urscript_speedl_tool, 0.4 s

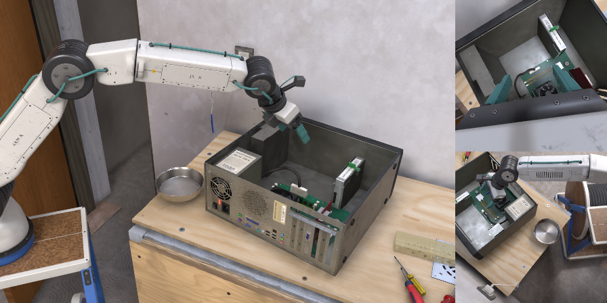R 185 608 1042, 48 84 26, 56 -7 -83, 84. Camera 1725, 0 54 84, 100 0 0

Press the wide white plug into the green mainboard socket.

halt
